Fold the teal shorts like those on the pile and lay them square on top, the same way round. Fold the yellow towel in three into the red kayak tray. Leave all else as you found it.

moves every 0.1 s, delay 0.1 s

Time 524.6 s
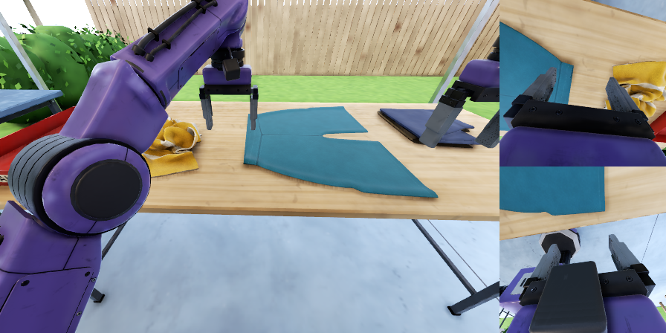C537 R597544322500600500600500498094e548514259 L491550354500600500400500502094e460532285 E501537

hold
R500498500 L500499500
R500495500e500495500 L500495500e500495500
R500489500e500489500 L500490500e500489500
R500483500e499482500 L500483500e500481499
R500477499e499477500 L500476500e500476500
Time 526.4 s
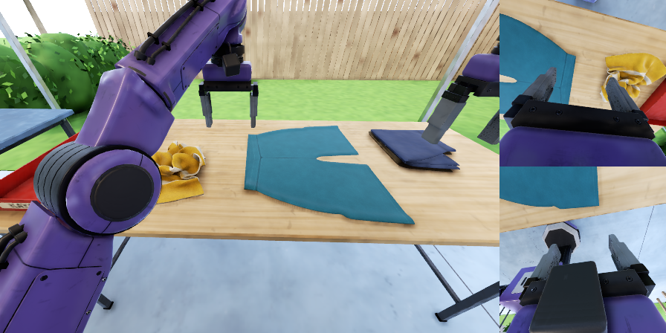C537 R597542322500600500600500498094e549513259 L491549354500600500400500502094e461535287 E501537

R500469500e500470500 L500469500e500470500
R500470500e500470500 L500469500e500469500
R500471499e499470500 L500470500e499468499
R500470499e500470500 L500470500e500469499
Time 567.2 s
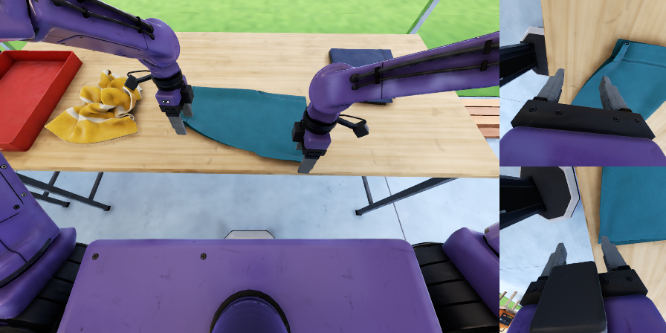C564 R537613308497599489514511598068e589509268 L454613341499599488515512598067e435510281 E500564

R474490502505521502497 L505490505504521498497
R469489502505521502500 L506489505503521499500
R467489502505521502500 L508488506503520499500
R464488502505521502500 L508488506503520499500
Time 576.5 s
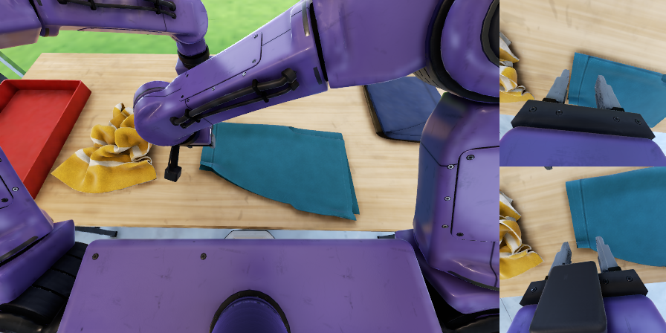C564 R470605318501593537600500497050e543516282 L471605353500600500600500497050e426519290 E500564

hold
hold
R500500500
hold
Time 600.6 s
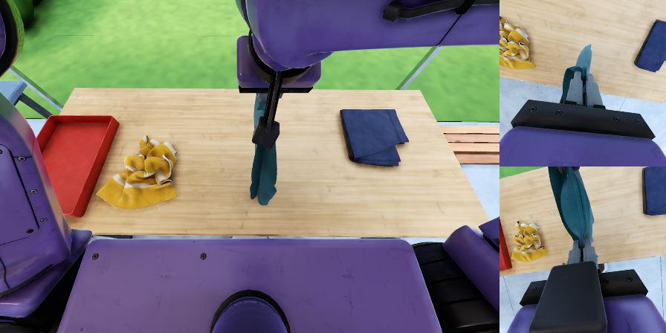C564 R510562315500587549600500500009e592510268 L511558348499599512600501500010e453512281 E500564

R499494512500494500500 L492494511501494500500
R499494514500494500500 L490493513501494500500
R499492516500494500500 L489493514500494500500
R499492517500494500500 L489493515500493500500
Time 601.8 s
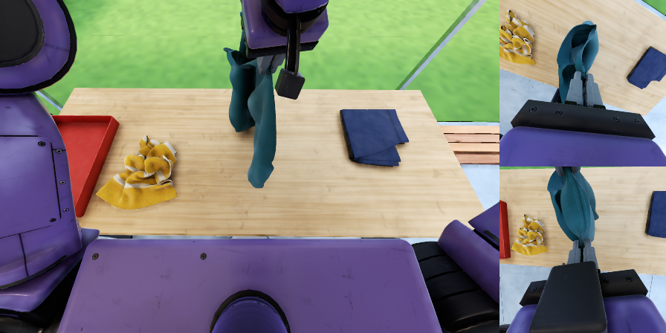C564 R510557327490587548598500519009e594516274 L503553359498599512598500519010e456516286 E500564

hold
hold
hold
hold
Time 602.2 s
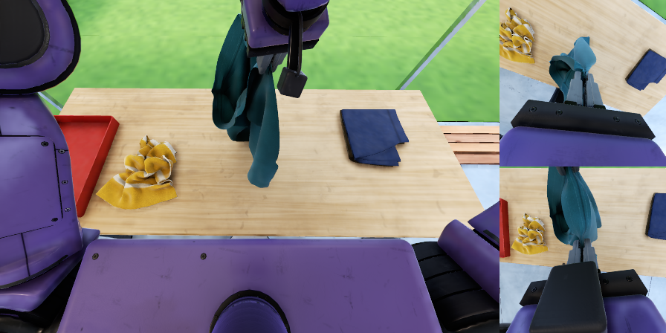C564 R510557327490587548598500520009e595517275 L503553359498599512598500521010e456517286 E500564

hold
B500500499
B500500495
B500500488
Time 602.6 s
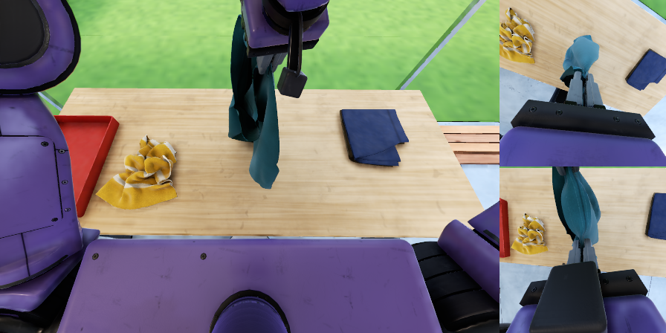C564 R510557327490587548598500520009e595517275 L503553359498599512598500521010e456517286 E500564

B500500479
B500500472
R502499500 B500500465
L502499500 B500500458
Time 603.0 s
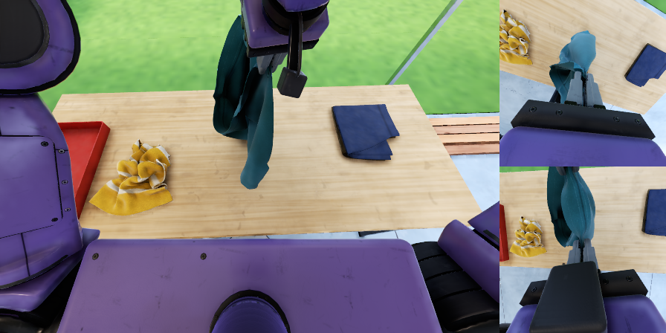C564 R510557327490587548598500520009e594517276 L503553359498599512598500521010e455517286 E500564

B500500451
R501499499 B500500446
L501500499 B500500440
B500500435
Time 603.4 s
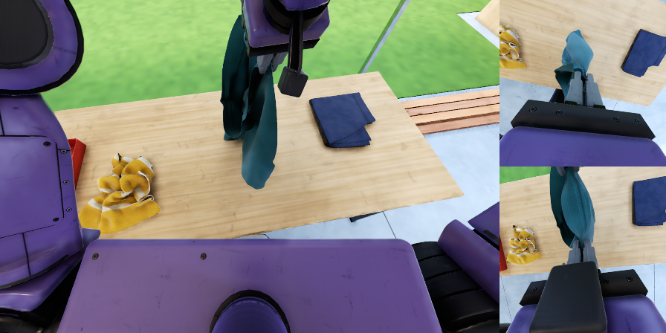C564 R510556327490587548598500520009e595517275 L503553359498599512598500521009e456517286 E500564

L501499499500501500500 B500500429
R501500499 B500500425
R501500499 L501499499 B500500420
B500500417
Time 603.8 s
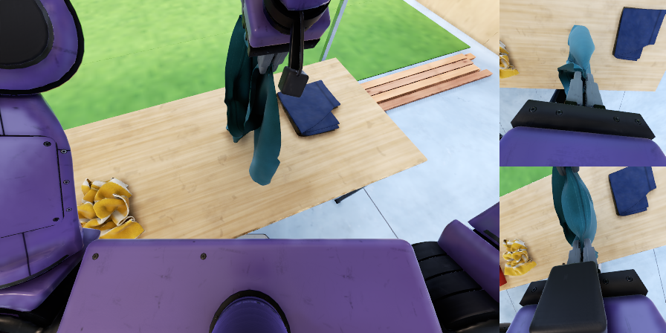C564 R510556327490587548598500520009e594517277 L503553359498599512598500520009e455517285 E500564

L501499499 B500500414
B500500412
B500500410
B500500409
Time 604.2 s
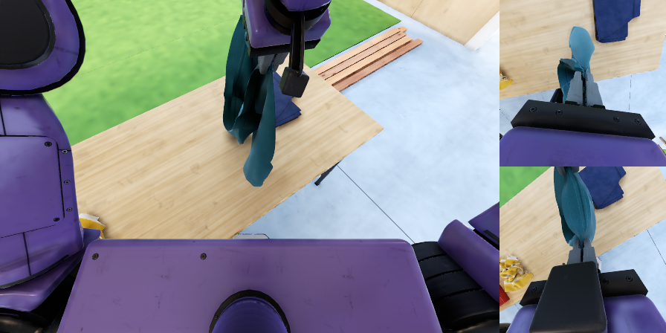C564 R510557327490587548598500520008e595517275 L504553359498599512598500520009e456517286 E500564

B500500409
L500499499 B500500408
R500499499 B500500409
B500500410
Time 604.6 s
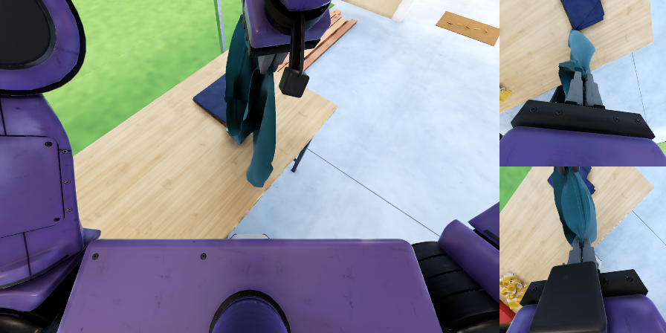C564 R510557327490587548598500520007e593517278 L504553359498599512598500520009e454517285 E500564

B500500412
B500500414
B500500417
B500500421
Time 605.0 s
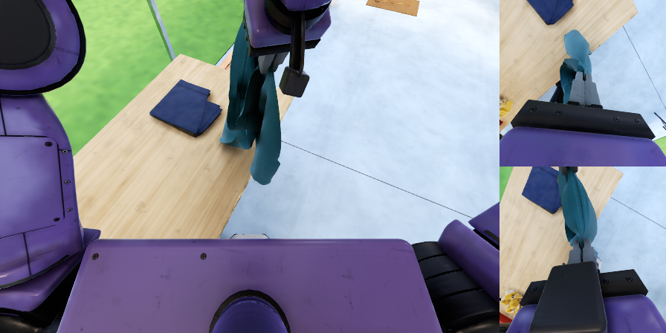C564 R510557327490587548598500520007e593517277 L504553359498599512598500520004e454517285 E500564

B500500425
B500500430
B500500435
B500500441
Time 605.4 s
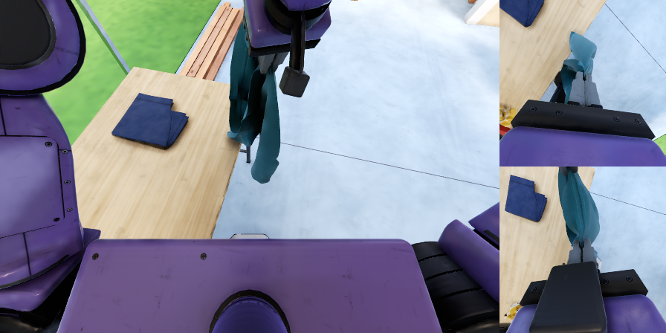C564 R510556327490587548598500521007e594517277 L504553359498599512598500520004e455517285 E500564

B500500447
L498499499 B500500453
R498500499 B500500459
B500500466
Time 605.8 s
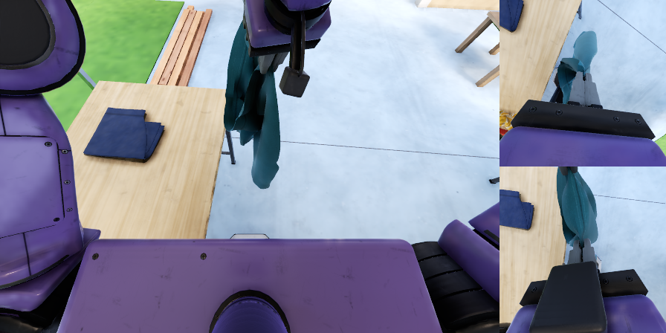C564 R510556327490587548598500520007e595517275 L504553359498599512598500520004e456517286 E500564

B500500474
B500500481
R499499500 L498500500 B500500488
L498500500500499500500 B501500495
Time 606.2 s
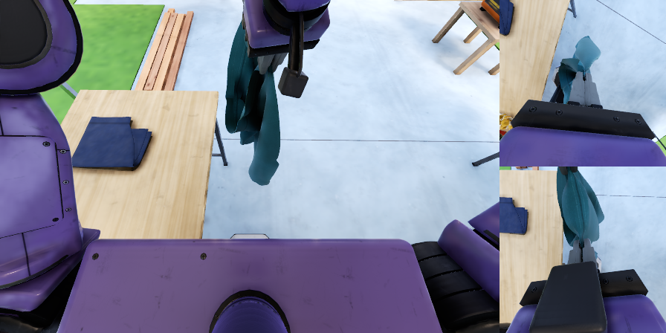C564 R510557327490587548598500520007e595517275 L503553359498599512598500520004e456517286 E500564

R499499500 B507500499
B519500501
B532500501
R500502506499500500500 B544500500
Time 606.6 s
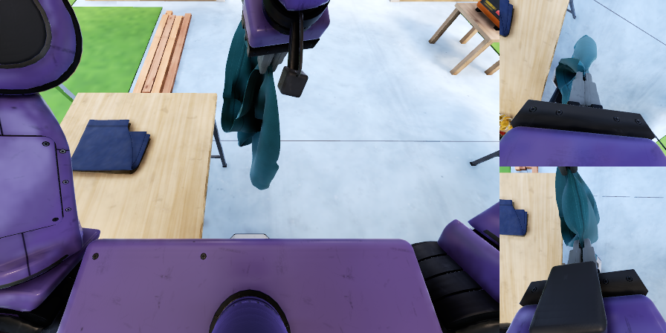C564 R510556328490587548598500520007e595517275 L503552359498599513598500521004e456517287 E500564

B554500500
R500502505 B563500500
L500500502 B567500500
B569500500
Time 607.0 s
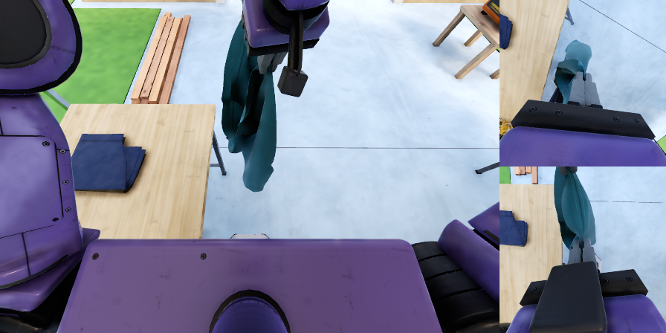C564 R510556327490587548598500520007e595517271 L503553359497599512598500521004e456517283 E500564

B568500500
B566500500
B559500500
B551500501
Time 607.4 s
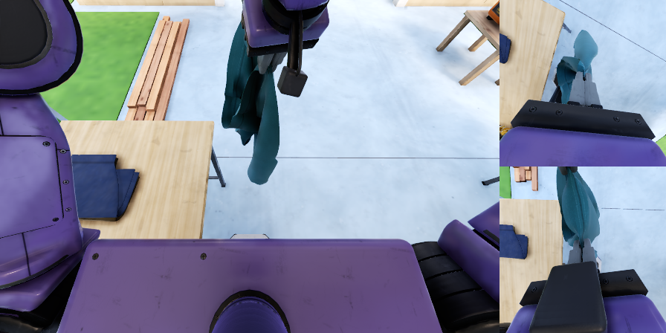C564 R510557327490587547598500520007e595516271 L503553359497599512598500521004e456517283 E500564

B540500501
B528500500
B514500500
B505500502
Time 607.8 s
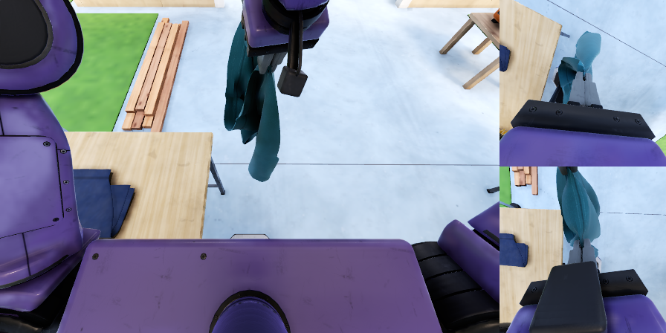C564 R510557327490588547598500520007e595516273 L503553359497599511598500521004e456517284 E500564

B503500509
B507500518
B511501528
L497502505 B515501536
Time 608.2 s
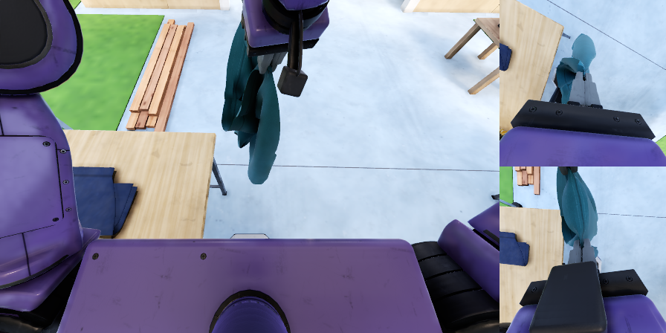C564 R510556328490587548598500520007e594517276 L503552359497599513598500521004e456517288 E500564

B519501544
R498500501 B522501551
B525502559
R498499498 B527502566
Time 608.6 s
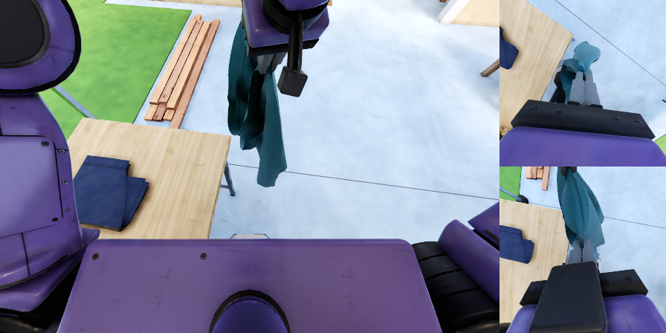C564 R510557327490587547598500520007e594516275 L503553359497599512598500521004e456517286 E500564

L498499500 B530502571
B532502575
R499500501500499500500 L498500501 B534503580
L498500500 B535503584
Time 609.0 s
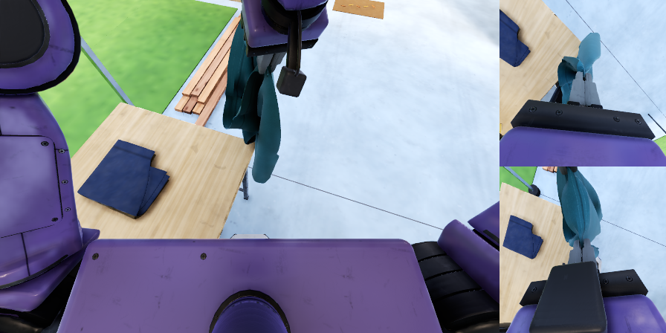C564 R509556327490587547598500520007e596516271 L503553359497599512598500521004e457517286 E500564

R498499499 B537503586
B537503587
B537503589
B537504589
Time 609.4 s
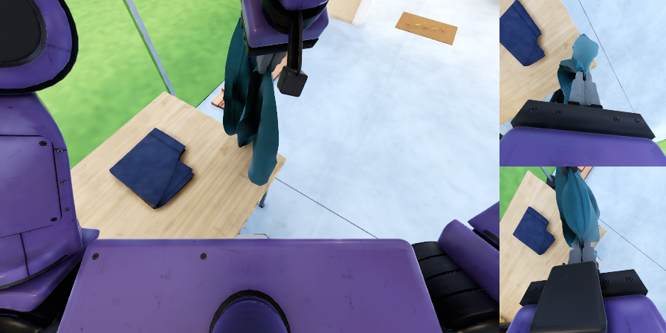C564 R509556327489587547598501521007e596516270 L502553359497599512598500521004e457516286 E500564

B537503588
B536503585
B535503581
B533503579
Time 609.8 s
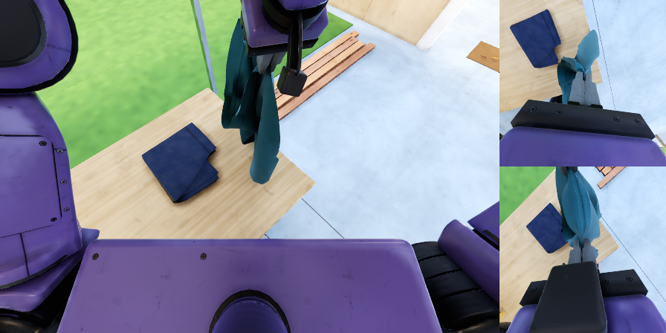C564 R509557327489587547598500521007e596516270 L503553359497599512598500521004e457516285 E500564

B531503573
B529502567
B526502560
B523502554
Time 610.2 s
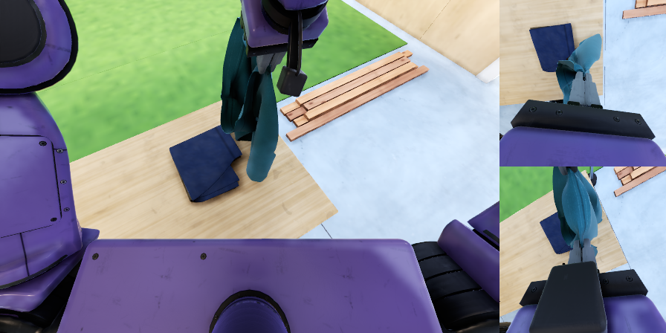C564 R509557327489587547598500521006e596516271 L503553359498599512598500521004e457516285 E500564

B520502549
R501499498 L501498498 B517501540
B513501531
L502499498 B509501523
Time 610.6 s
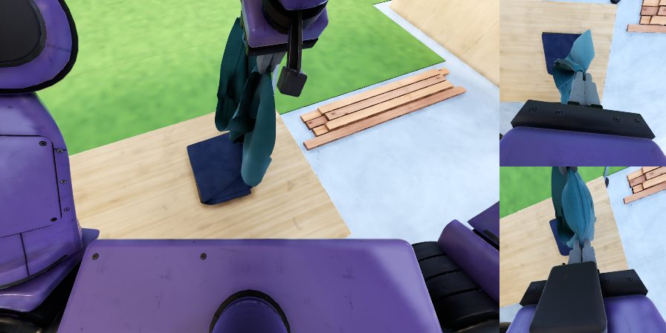C564 R510557327490587547598500521006e595516275 L503553359498599512598500521004e456517286 E500564

B505501515
R502499498 L503499498
hold
hold
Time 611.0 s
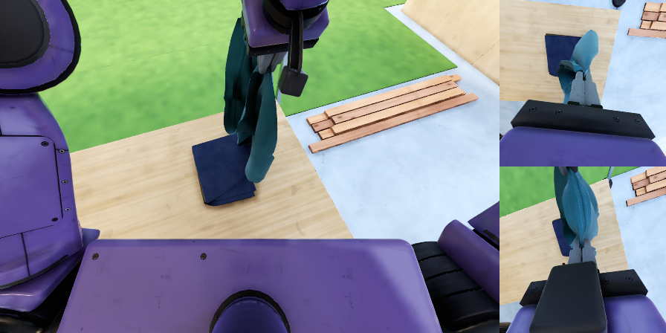C564 R510557327489587547598500521006e595517275 L503553359498599512598500521004e456517286 E500564

L500499499
hold
hold
hold
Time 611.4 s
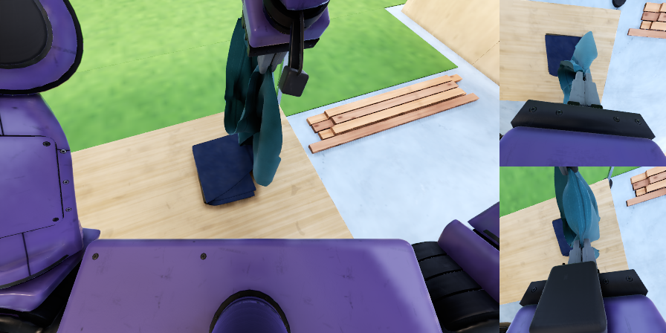C564 R510557328489587547598500521006e595517275 L503553359497599512598500521004e456517286 E500564

hold
hold
hold
hold
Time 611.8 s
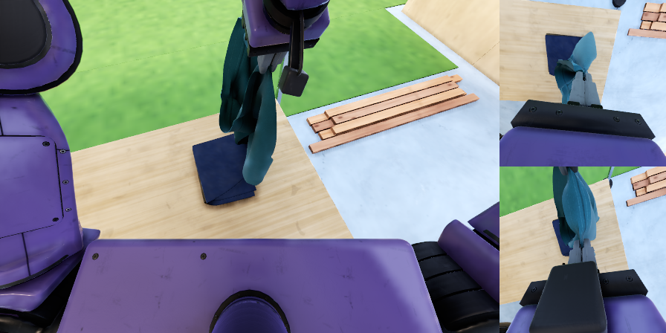C564 R510556328489587547598500521006e595517275 L503553359497599512598500521004e456517287 E500564

B500500500
hold
hold
hold
